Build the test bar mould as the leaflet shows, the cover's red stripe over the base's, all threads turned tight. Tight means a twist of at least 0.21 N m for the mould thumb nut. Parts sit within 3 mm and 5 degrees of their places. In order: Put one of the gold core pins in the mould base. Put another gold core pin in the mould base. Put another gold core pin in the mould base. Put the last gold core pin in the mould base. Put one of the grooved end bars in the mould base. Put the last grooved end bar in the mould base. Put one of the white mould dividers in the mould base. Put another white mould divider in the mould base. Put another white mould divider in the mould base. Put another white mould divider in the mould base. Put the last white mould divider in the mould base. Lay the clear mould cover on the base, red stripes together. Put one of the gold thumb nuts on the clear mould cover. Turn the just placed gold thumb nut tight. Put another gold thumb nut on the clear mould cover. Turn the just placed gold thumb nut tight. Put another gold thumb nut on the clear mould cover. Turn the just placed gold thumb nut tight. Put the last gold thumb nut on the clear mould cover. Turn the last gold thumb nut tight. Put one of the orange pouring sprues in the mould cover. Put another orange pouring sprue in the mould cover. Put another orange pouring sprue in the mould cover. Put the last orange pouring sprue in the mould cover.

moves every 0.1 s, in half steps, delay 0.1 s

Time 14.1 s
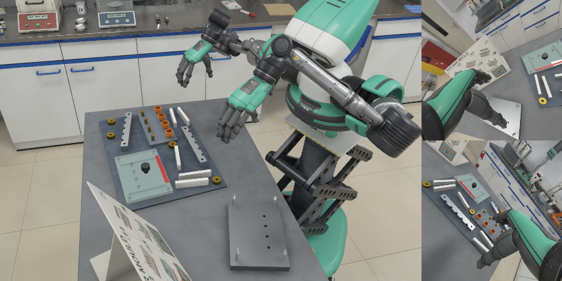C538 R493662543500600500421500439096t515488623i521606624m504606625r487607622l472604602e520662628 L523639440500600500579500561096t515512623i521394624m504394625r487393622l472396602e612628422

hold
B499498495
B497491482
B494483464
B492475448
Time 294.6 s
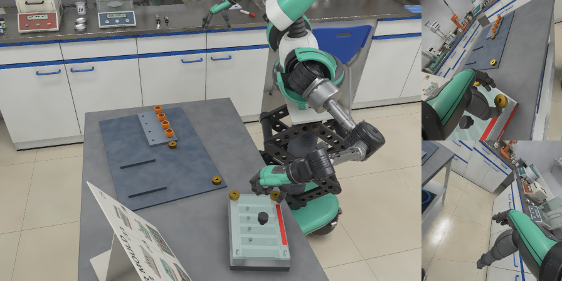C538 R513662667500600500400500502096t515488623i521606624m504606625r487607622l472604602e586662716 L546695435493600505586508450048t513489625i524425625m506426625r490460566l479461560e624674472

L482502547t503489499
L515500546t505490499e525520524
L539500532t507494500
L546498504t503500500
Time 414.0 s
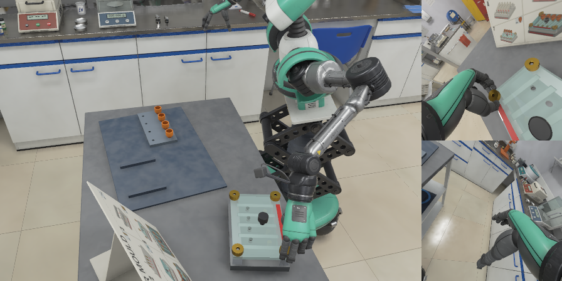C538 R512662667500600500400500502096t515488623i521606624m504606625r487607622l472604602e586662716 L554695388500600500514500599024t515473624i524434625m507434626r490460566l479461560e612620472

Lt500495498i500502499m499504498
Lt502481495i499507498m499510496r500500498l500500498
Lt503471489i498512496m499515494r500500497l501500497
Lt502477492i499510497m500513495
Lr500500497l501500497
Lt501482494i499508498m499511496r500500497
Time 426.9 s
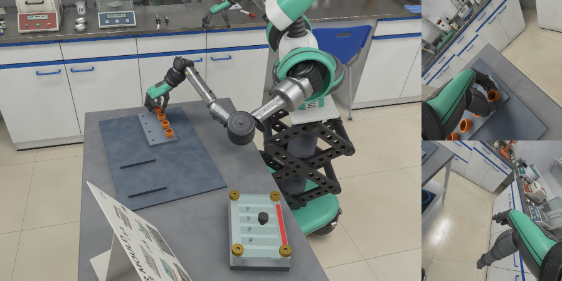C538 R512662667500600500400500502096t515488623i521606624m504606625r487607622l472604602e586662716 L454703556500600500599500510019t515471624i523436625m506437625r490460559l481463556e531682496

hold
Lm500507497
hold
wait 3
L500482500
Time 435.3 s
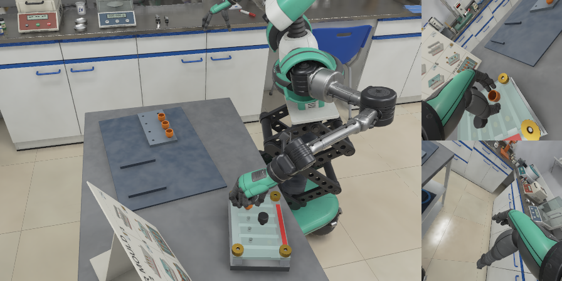C538 R512662667500600500400500502096t515488623i521606624m504606625r487607622l472604602e586662716 L533692425499600502600501499036t515479624i524428626m506427625r491460565l479461559e624641470

L491456516
L474464541500498500500
L457476564
L447486584500498500500
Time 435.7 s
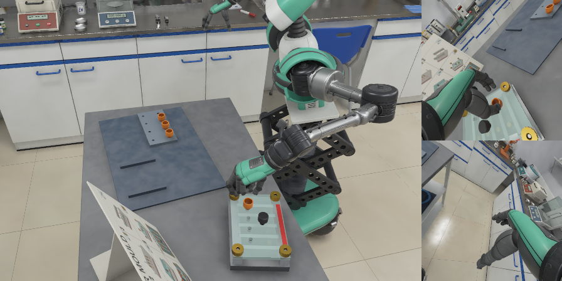C538 R513662667500600500400500502096t515488623i521606624m504606625r487607622l472604602e586662716 L528684432499600502600501500038t515480624i524427626m506427626r491460565l479461559e624637471

L442490590500498500500
L440494594
L440496594500498500500
L441498592
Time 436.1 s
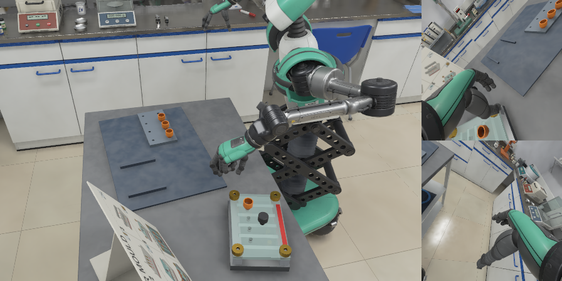C538 R512662667500600500400500502096t515488623i521606624m504606625r487607622l472604602e586662716 L517683450500600501600500502038t515480624i524427626m506427626r491460565l479461559e621633471

L441500592500496500500
L440502594
L440502594
L441502592500498500500
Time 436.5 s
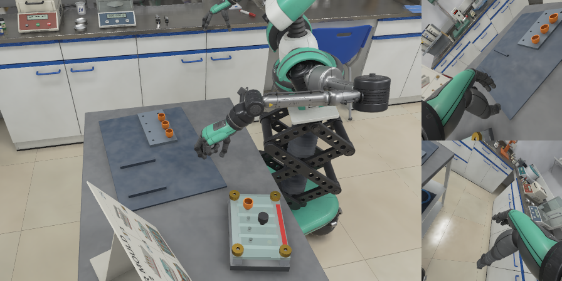C538 R512662667500600500400500502096t515488623i521606624m504606625r487607622l472604602e586662716 L505683469500600501600500504038t515480624i524427626m506427626r491460565l479461559e613629469

L441502592
L441504592
L441506592501498503500
L441506592499496502500
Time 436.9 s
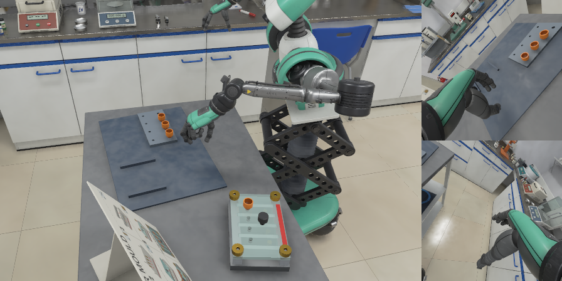C538 R512662667500600500400500502096t515488623i521606624m504606625r487607622l472604602e586662716 L493684488500600501600500505038t515480624i524427626m506427626r491460565l479461559e599633464

L440506594
L441508592500498500500
L440508590500498500500e367656506
L439510591500496500500
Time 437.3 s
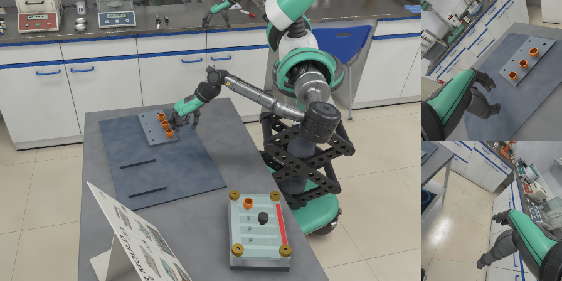C538 R512662667500600500400500502096t515488623i521606624m504606625r487607622l472604602e586662716 L483685504500600500600500507038t515480624i524427626m506427626r491460565l479461559e582649460

L439508596
L441512597
L442512595497498501500e399540563
L444516591
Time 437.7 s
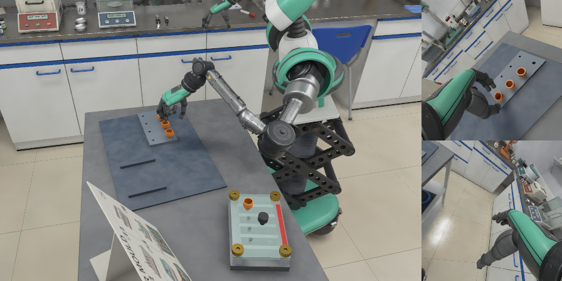C538 R512662667500600500400500502096t515488623i521606624m504606625r487607622l472604602e586662716 L470688525500600500600500509038t515480624i524427626m506427626r491460565l479461559e551674473

L446516586499498502500
L455522574500498500500
L464522559
L478526536
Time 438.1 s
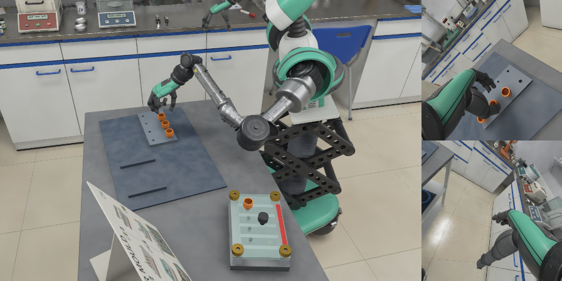C538 R512662667500600500400500502096t515488623i521606624m504606625r487607622l472604602e586662716 L461691539501600499599500511038t515480624i524427626m506427626r491460565l479461559e539677483

L488526517
L498520506
hold
hold
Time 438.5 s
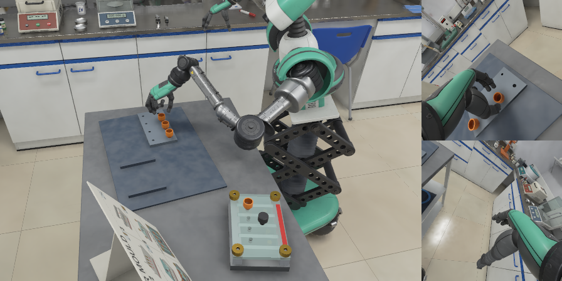C538 R512662667500600500400500502096t515488623i521606624m504606625r487607622l472604602e586662716 L459696543500600499599500511038t515480624i524427626m506427626r491460565l479461559e537679487

hold
L501514498
L499526497
L499532497
L500524500
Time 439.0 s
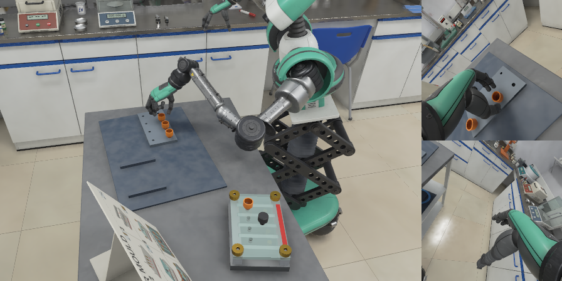C538 R512662667500600500400500502096t515488623i521606624m504606625r487607622l472604602e586662716 L459699543500600499599500511038t515480624i524427626m506427626r491460565l479461559e538681487

L502520501
L500512500
hold
hold
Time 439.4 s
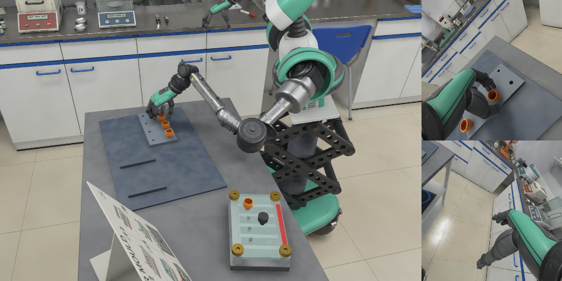C538 R512662667500600500400500502096t515488623i521606624m504606625r487607622l472604602e586662716 L459703543500600499599500511038t515480624i524427626m506427626r491460565l479461559e539682487

L502500501
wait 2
Lt500494500i500506500m500505500
hold
Lt500495500i500506500m500505500
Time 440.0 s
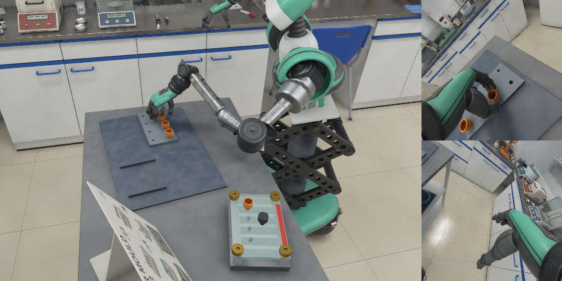C538 R512662667500600500400500502096t515488623i521606624m504606625r487607622l472604602e586662716 L459703543500600499599500511032t515477624i524430626m506429626r491460565l479461559e539682487

Lt500496500i500505500m500506500
Lt500496500
Lt501494499i499504499m500503499
Lt502484495i499509497m500506497r500499498l500500498
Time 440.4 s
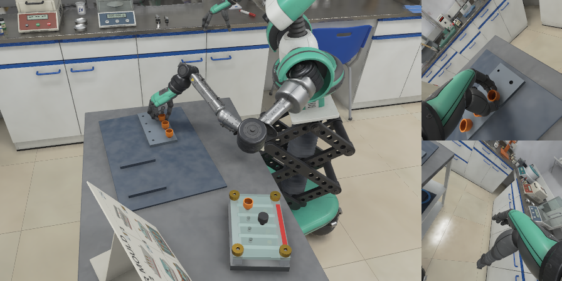C538 R512662667500600500400500502096t515488623i521606624m504606625r487607622l472604602e586662716 L459703543500600499599500511022t515472625i524435626m506435626r491460565l479461559e539682487

Lt502477492i498512496m500510495r500500497l501500497
Lt502481494i498511497m500508497
Lt502483495i498512497r500500497l501499497
Lt502484496i499511497r500500497
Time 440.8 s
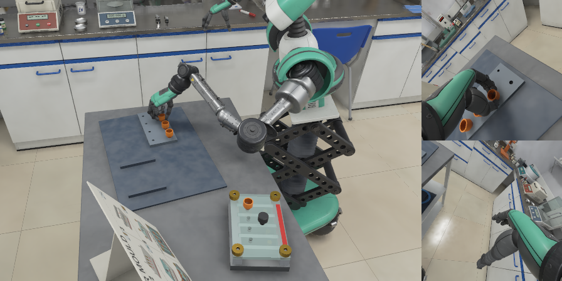C538 R512662667500600500400500502096t515488623i521606624m504606625r487607622l472604602e586662716 L459703543500600499599500511019t515470624i524435626m506436625r491460563l479461557e539682487

Lt502486496i499509497m500506498l500500498
Lt502488497i499508498m500505499r499500497l500500498
Lt501489497i499507498m499504499l502502502
hold
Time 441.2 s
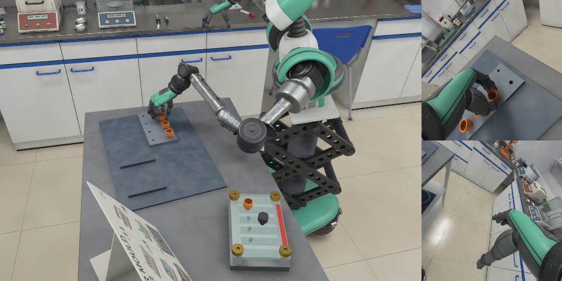C538 R512662667500600500400500502096t515488623i521606624m504606625r487607622l472604602e586662716 L459703543500600499599500511020t515471624i524436626m506436625r490460559l479461554e539682487

hold
Ll502502503
Lt502489497
hold
hold
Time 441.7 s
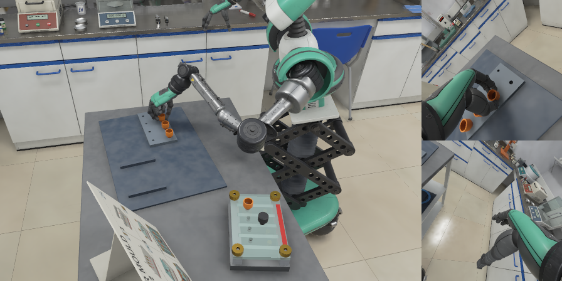C538 R512662667500600500400500502096t515488623i521606624m504606625r487607622l472604602e586662716 L459703543500600499599500511019t514471624i524436626m506436625r490460559l481464558e539682487

hold
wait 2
L500480500
L502460496
L512446481500498500500
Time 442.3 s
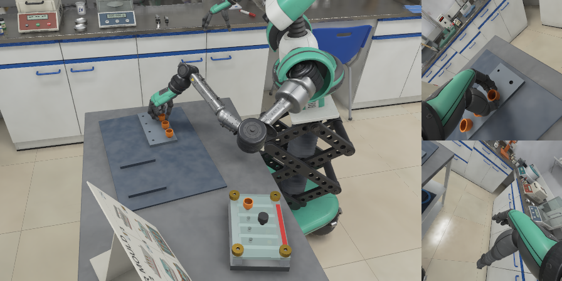C538 R512662667500600500400500502096t515488623i521606624m504606625r487607622l472604602e586662716 L459701543500600499599500511019t515471624i524436626m506436625r490460559l481464558e538681487

L525448461500496500500e515474470
L539456434500494500500
L550466413500492500500
L559474403500492500500
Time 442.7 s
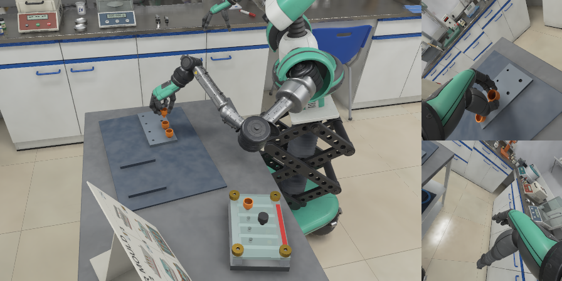C538 R512662667500600500400500502096t515488623i521606624m504606625r487607622l472604602e586663716 L464691533500600499599500514019t515471624i524436626m506436625r490460559l481464558e545676478

L561478402501490498500
L560482402501490498500
L558484401501490498500
L558486401500492500500
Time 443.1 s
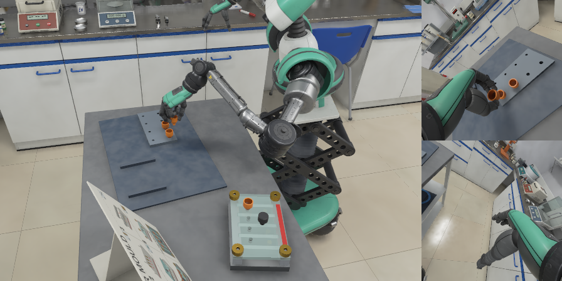C538 R512662667500600500400500502096t515488623i521606624m504606625r487607622l472604602e586663716 L476687514500600500598501520019t515471624i524436626m506436625r490460559l481464558e564666465

L559486403500492500500
L561486404499492497500e629356488
L561484404501490498500e619368512
L560486402500490500500
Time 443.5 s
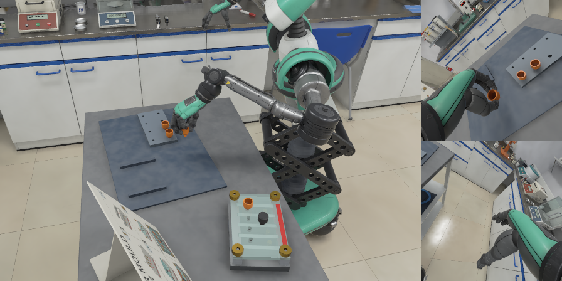C538 R512662667500600500400500502096t515488623i521606624m504606625r487607622l472604602e586663716 L486685496500600499597500525019t515471624i524436626m506436625r490460559l481464558e584646460

L559488399500490500500
L559490399500490500500
L560490400500490500500
L560490402500490500500
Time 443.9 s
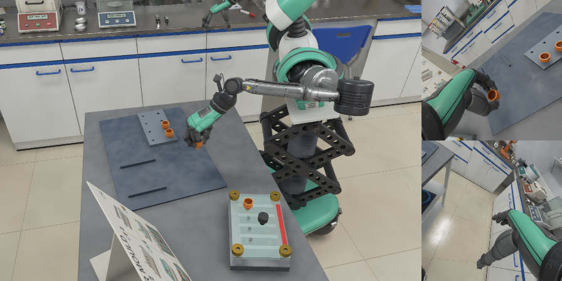C538 R512662667500600500400500502096t515488623i521606624m504606625r487607622l472604602e586663716 L499682474500600500595500532019t515471624i524436626m506436625r490460559l481464558e608627468

L560490402499490497500
L560492402499490497500
L560494402498492499500
L560494402500492500500
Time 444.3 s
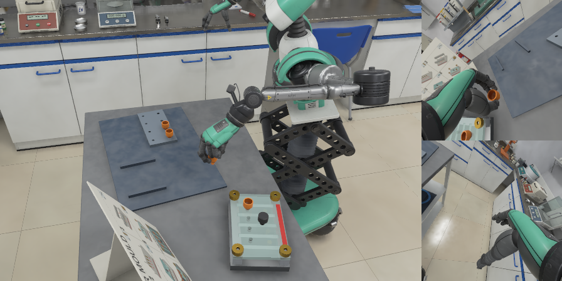C538 R512662667500600500400500502096t515488623i521606624m504606625r487607622l472604602e586663716 L509681456501600500593500538019t515471624i524436626m506436625r490460559l481464558e616626471

L560496402500490500500
L560498402500490500500
L560500402498490499500
L559502403498490499500
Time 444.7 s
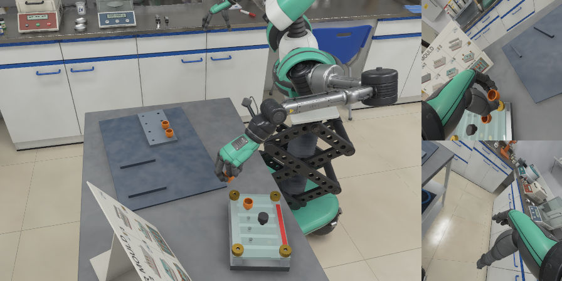C538 R512662667500600500400500502096t515488623i521606624m504606625r487607622l472604602e586663716 L523680434500600501590500544019t515471624i524436626m506436625r490460559l481464558e624628474

L556508409500492500500
L543524429500494500500
L529536454
L513542480499498497500
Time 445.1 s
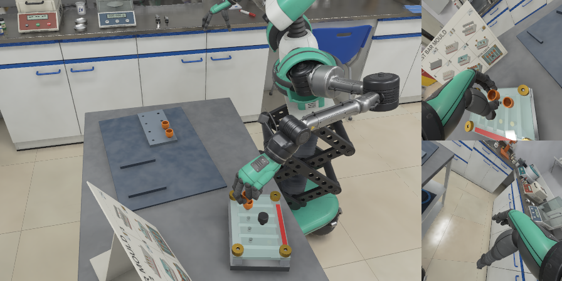C538 R513662667500600500400500502096t515488623i521606624m504606625r487607622l472604602e586663716 L532682418500600501587500548019t515471624i524436626m506436625r490460559l481464558e624631473

L503536493
L499522502
L499508502
hold
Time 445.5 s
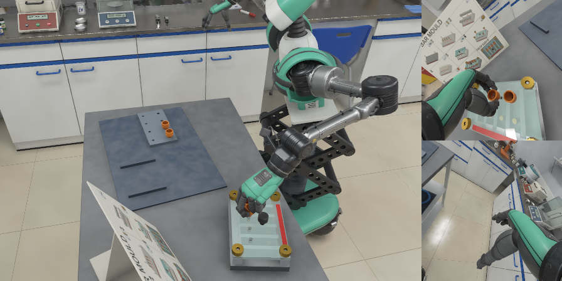C538 R512662667500600500400500502096t515488623i521606624m504606625r487607622l472604602e586663716 L533690416501600501587499549019t515471624i524436626m506436625r490460559l481464558e624633473

hold
L500502500498500504500
L500506500
L500506500498498504500
hold
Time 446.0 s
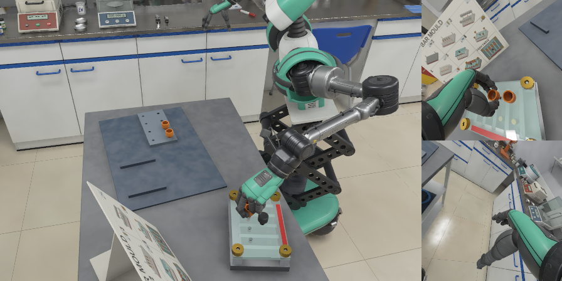C538 R512662667500600500400500502096t515488623i521606624m504606625r487607622l472604602e586662716 L533690416499600500587501549019t515471624i524436626m506436625r490460559l481464558e625633473

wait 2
L500500500
L500502500500502500500
hold
L500504500
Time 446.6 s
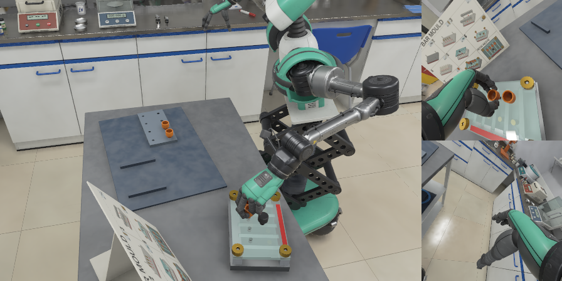C538 R512662667500600500400500502096t515488623i521606624m504606625r487607622l472604602e586662716 L533691416499600499587502549019t515471624i524436626m506436625r490460559l481464558e625633473

L500506500
L500510500
L500512500
L500510500
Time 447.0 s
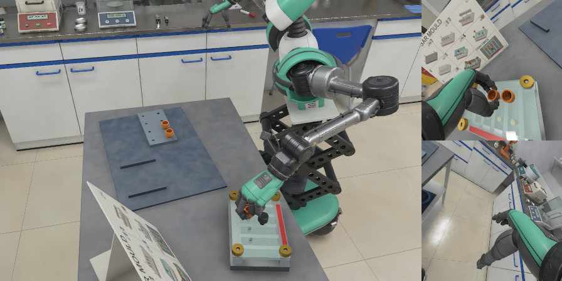C538 R512662667500600500400500502096t515488623i521606624m504606625r487607622l472604602e586662716 L533693416499600499587502549019t515471624i524436626m506436625r490460559l481464558e625633473

L500506500
hold
hold
hold
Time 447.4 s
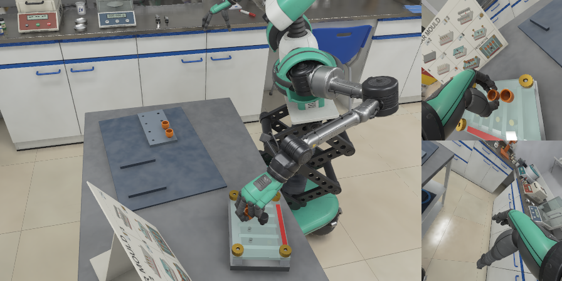C538 R512662667500600500400500502096t515488623i521606624m504606625r487607622l472604602e586662716 L533694416499600499587502549019t515471624i524436626m506436625r490460559l481464558e625634473

L500500500t501494499i499504499m500502499l500500501
Lt500499500i500501500m500501500l500500501
Lt500501500i500499500m500499500l501500500
Lt500501500i500498500m500498500l501500500
Lt500502500i500498500m500497500
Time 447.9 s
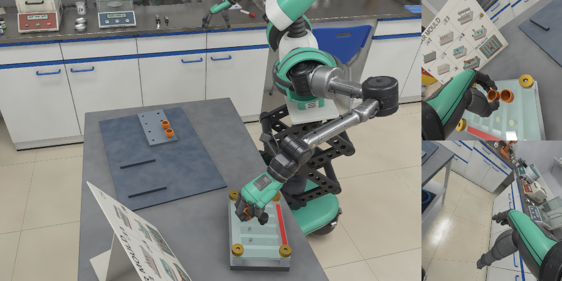C538 R512662667500600500400500502096t515488623i521606624m504606625r487607622l472604602e586662716 L533694416499600499587502549023t514473624i525434626m506435625r490460558l480464558e625634473

Lt500503500i500497500m500497500
Lt500506500i500494500m500494500r500500502l500499500
Lt501504500l500498501
Li499497500r500499504l500498502
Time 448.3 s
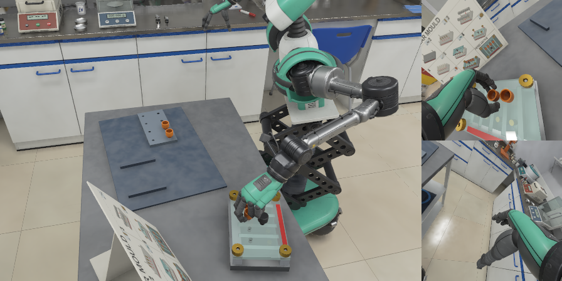C538 R512662667500600500400500502096t515488623i521606624m504606625r487607622l472604602e586662716 L533694416499600499587502549034t514478625i525428626m506429625r490460560l479463558e625634473

Lm501499500r500500504l500498501
Lr500500504
Lr500500502l500499500
Lr500500502
Lr500500502
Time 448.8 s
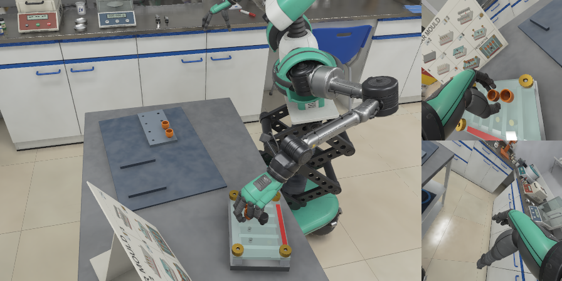C538 R512662667500600500400500502096t515488623i521606624m504606625r487607622l472604602e586662716 L533694416499600499587502549035t515478624i524428626m507428625r490460566l479461560e625634473

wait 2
L500486500t500502500i500499500m500498500
L499472502
L498456504
L493450512
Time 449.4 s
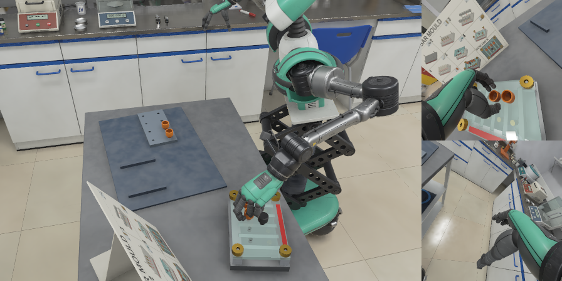C538 R512662667500600500400500502096t515488623i521606624m504606625r487607622l472604602e586662716 L533690416498600499587502549038t515479624i524427626m507427625r490460566l479461560e625633473

L476458540500504500500
L457472569501508498500
L444484589501510498500
L439492596500510500500
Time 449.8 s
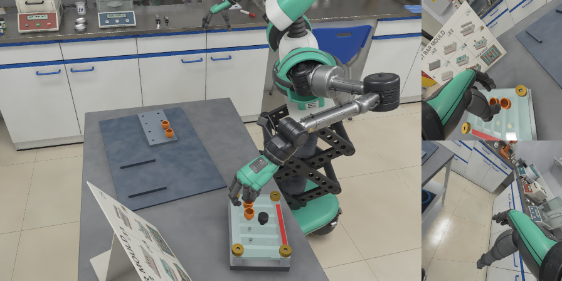C538 R513662667500600500400500502096t515488623i521606624m504606625r487607622l472604602e586662716 L527683425499600499589501546038t515480624i524427626m507426625r490460566l479461560e624629474

L439496598502510501500
L439498596502510501500
L439500596500510500500
L439502598500510500500
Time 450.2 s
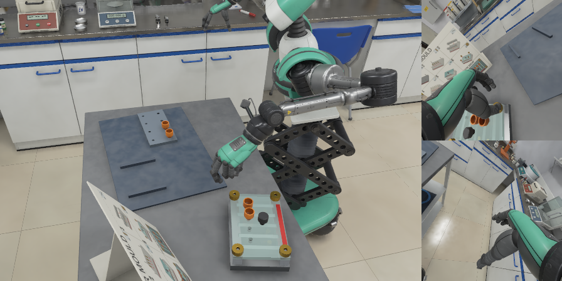C538 R512662667500600500400500502096t515488623i521606624m504606625r487607622l472604602e586662716 L517682442499600500591501541038t515480624i524427626m507426625r490460566l479461560e621627473

L440502598500510500500
L440504598502510501500e453512473
L439504596502510501500
L439506596502512501500
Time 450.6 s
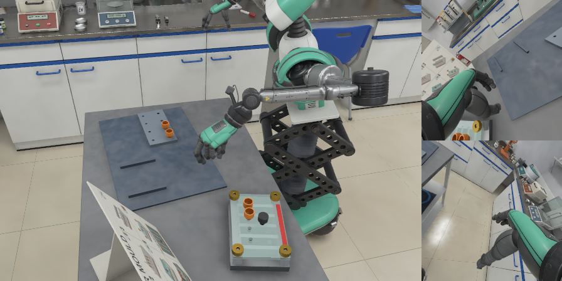C538 R512662667500600500400500502096t515488623i521606624m504606625r487607622l472604602e586662716 L503683465499600499594501534038t515480624i524427626m507426625r490460566l479461560e610628468

L439508596500512500500
L439508598500510500500
L439508598500510500500
L441508597500510500500
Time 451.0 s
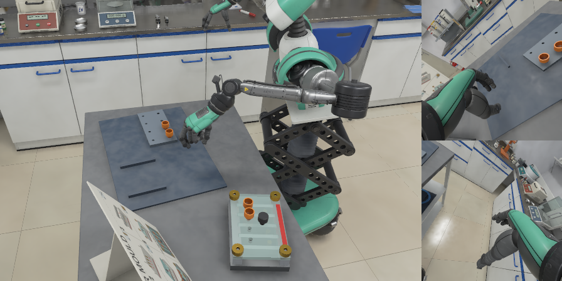C538 R512662667500600500400500502096t515488623i521606624m504606625r487607622l472604602e586662716 L491684484500600499596501527038t515480624i524427626m507426625r490460566l479461560e593637462

L441510597500510500500
L439512596500510500500
L439514596502510501500
L439514598500510500500
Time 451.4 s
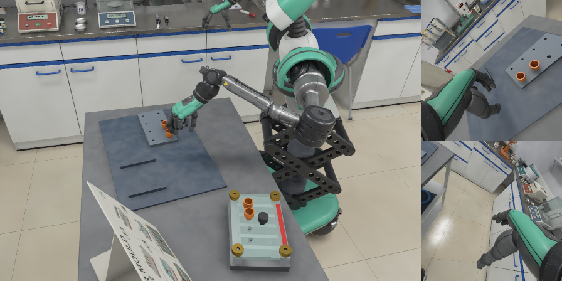C538 R512662667500600500400500502096t515488623i521606624m504606625r487607622l472604602e586662716 L480686504500600499598500520038t515480624i524427626m507426625r490460566l479461560e569663463

L441516597500510500500
L444518596500510500500
L453522580500510500500
L462524564e449520539
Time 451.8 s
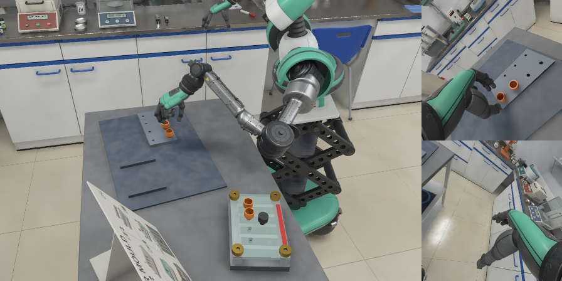C538 R512662667500600500400500502096t515488623i521606624m504606625r487607622l472604602e586662716 L468690523500600500599500514038t515480624i524427626m507426625r490460566l479461560e549676475

L476528540499504502500
L489528519
L498520506
hold
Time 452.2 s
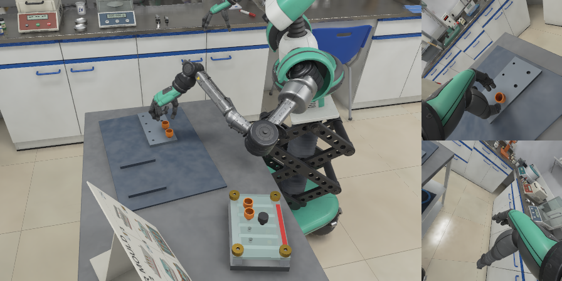C538 R512662667500600500400500502096t515488623i521606624m504606625r487607622l472604602e586662716 L464695530500600499599500511038t515480624i524427626m507426625r490460566l479461560e546678478

L500500500
hold
hold
L501512498
L501526498
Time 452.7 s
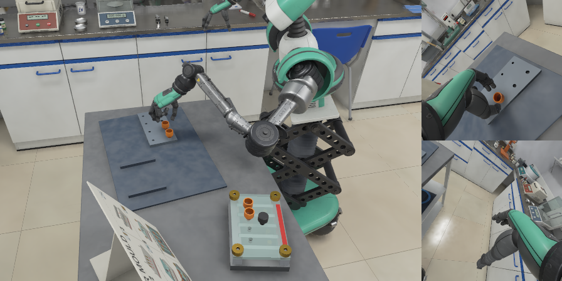C538 R512662667500600500400500502096t515488623i521606624m504606625r487607622l472604602e586662716 L464696530500600499599500511038t515480624i524427626m507426625r490460566l479461560e546679478

L500532500
L500526500
L500518500
L500510500
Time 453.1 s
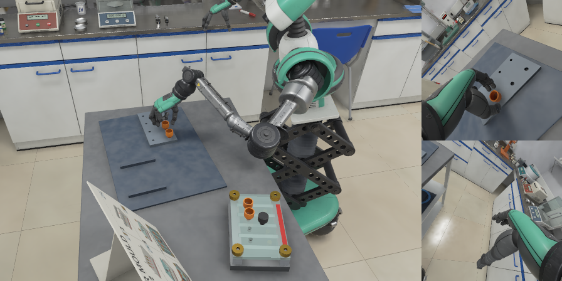C538 R512662667500600500400500502096t515488623i521606624m504606625r487607622l472604602e586662716 L464702530500600499599500511038t515480624i524427626m507426625r490460566l479461560e548680478

L500506500
hold
hold
hold
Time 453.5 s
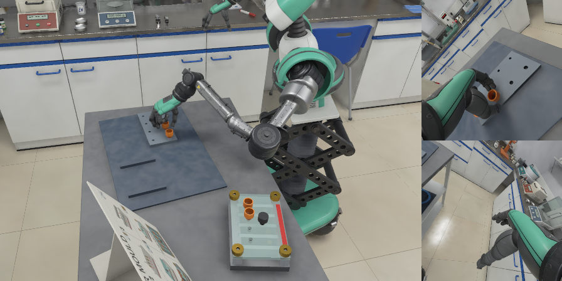C538 R512662667500600500400500502096t515488623i521606624m504606625r487607622l472604602e586662716 L464703530500600499599500511038t515480624i524427626m507426625r490460566l479461560e548680478

Lt500494500i500507500m500506500
Lm500510500
Lt500495500i500507499m500505500
Lt500495500i500505500m500505500
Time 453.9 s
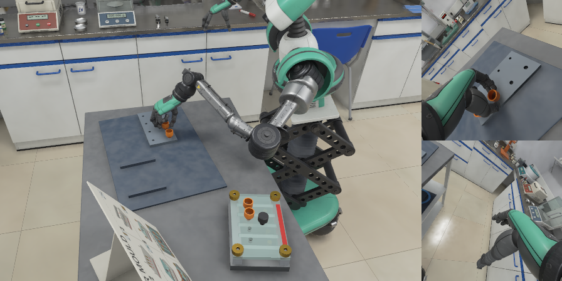C538 R512662667500600500400500502096t515488623i521606624m504606625r487607622l472604602e586662716 L464703530500600499599500511025t515474624i524434626m507434625r490460566l479461560e548680478

Lt500496500i500503500
Lt501491497i499505498m499505498r500500499l500500499
Lt502481494i498510496m499509496r500500497l500500497
Lt502481493i499510496l501500497
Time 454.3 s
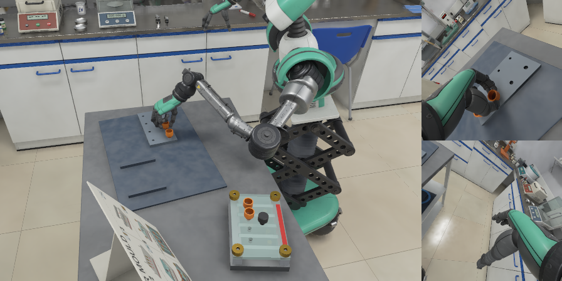C538 R512662667500600500400500502096t515488623i521606624m504606625r487607622l472604602e586662716 L464703530500600499599500511020t515472624i524436625m506437625r490460565l479461559e548680478

Lt502482495i499511497r500500497
Lr500500497l501499497
Lt501483495
Lt501485495i498510497r500500497l500500498
